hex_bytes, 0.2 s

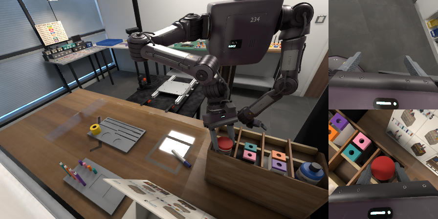R 176 451 368, 13 87 -48, -96 0 -27, 55. L 622 853 833, 68 72 14, 54 -36 -77, 110. Base. Camera 1576, -6 60 80, 100 10 0

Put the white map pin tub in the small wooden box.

8008008008008008005DB800800800800800800000800800800
